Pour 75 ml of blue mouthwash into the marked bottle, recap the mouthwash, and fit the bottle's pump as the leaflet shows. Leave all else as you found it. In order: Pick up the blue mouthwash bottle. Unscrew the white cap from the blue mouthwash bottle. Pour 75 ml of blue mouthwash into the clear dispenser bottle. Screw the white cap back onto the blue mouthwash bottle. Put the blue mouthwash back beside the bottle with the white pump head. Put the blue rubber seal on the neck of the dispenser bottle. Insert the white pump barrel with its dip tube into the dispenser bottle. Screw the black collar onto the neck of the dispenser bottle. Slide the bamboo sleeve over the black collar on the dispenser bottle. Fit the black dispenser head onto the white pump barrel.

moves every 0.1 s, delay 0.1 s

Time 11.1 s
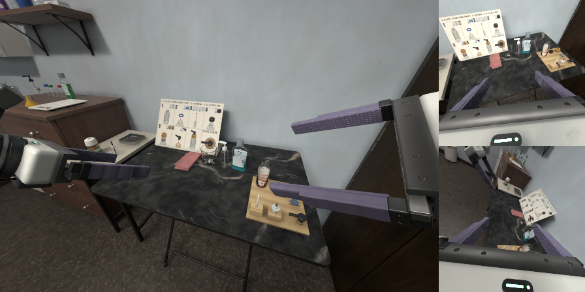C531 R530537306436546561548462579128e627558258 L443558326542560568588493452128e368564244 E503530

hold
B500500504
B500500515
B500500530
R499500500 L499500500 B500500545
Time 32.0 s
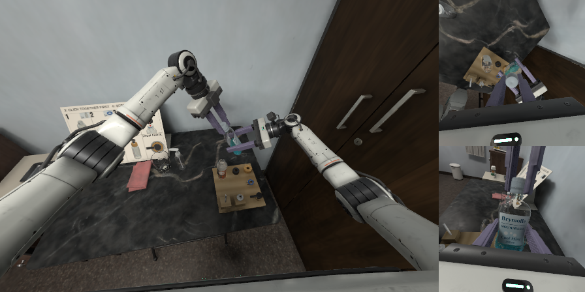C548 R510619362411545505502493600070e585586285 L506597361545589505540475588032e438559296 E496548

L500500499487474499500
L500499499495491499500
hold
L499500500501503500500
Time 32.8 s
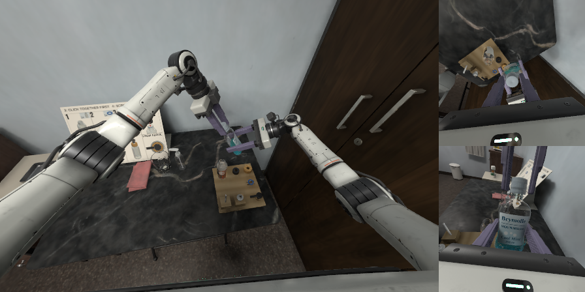C548 R510620362411545505502493600070e585586285 L506597361545589505529480594042e438559296 E496548

L500500500523546503500
L500499500523545502500e499500500
L500499500523545502500
L501500499523546503500
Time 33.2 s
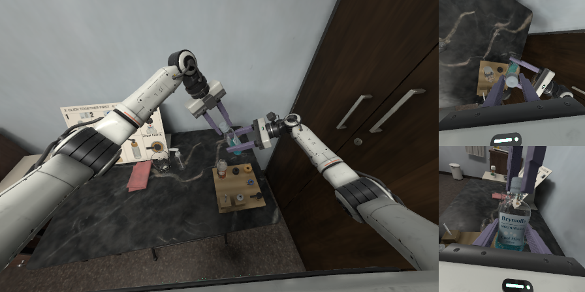C548 R510619362411545505502493600070e585586285 L506597361545589505583456535042e437558297 E496548

L500500500523546503500
L500500500523545502500
L500500500523545502500
L500500500523546502500
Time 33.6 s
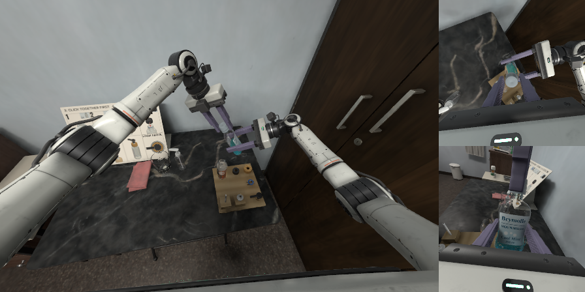C548 R510620362411545505502493600070e585586285 L506597361545589505585459468042e436556297 E496548

L500500500523546502500
L500500500523545502500
L500500500523545503500
L500500500523546503500
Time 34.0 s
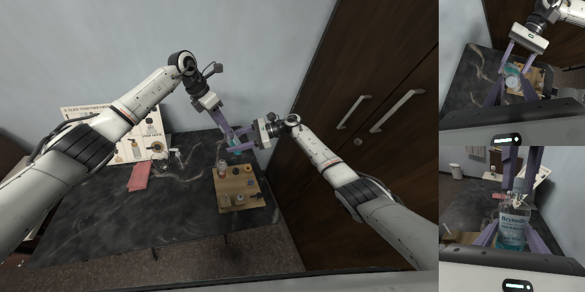C548 R509620362411545505502493600070e585586285 L506597361545589505543483411042e434555297 E496548

L500500500523546502500e500500500
L499500500523545502500
L499500500523545503500
L500499500523546503500
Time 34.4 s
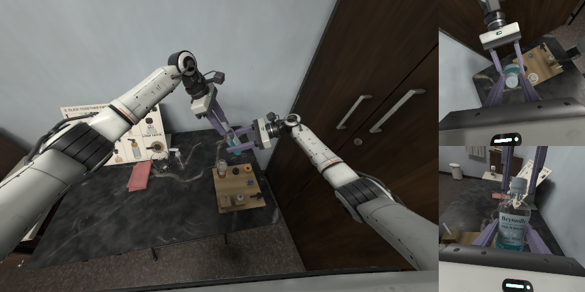C548 R509620362411545505502493600070e585586285 L506598361545589505476518405042e434554297 E496548

L500500500523546503500
L500500500521542502500
L500500500513526501500
L500500500505509501500
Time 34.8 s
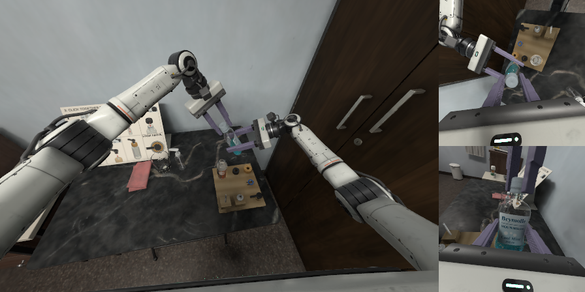C548 R510620362411545505502493600070e585586285 L506597361545589505424541451042e433553297 E496548

hold
L500500500500500500500
hold
hold
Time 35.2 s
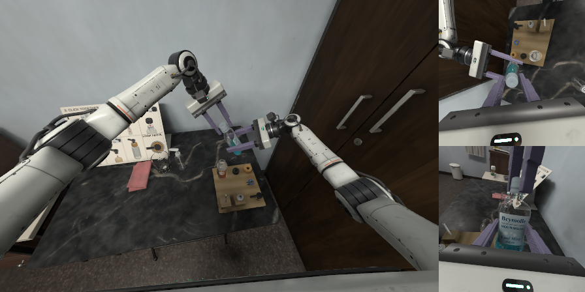C548 R510620362411545505502493600070e585586285 L506597361545589505419543459042e433553298 E496548

L500500499500500500485
hold
L500500500
hold
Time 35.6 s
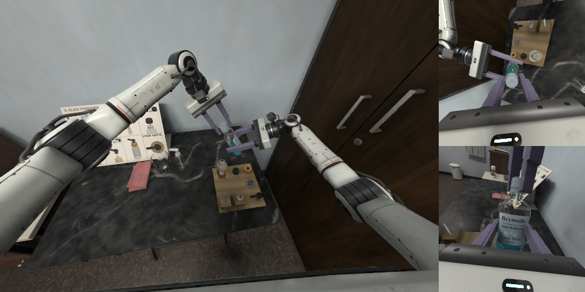C548 R510620362411545505502493600070e585586285 L506597361545589505419543459042e433553297 E496548

hold
hold
L500500500498497500500
L500500500490481499500
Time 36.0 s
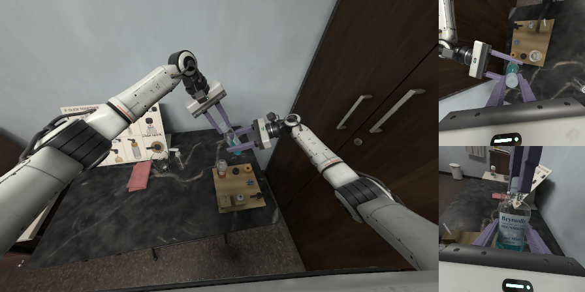C548 R510620362411545505502493600070e585586285 L506597361545589505419543459032e433553297 E496548

L500500500482464498500
L500500500478456497500e502506499
L500500500477454497500
L500500500477454497500
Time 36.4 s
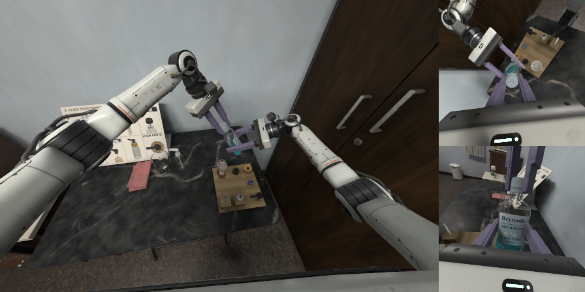C548 R510620362411545505502493600070e585586285 L506597361545589505448530420032e434554297 E496548

L500499500477455498500
L500500500477454498500
L500500500477454497500
L500500500477454497500
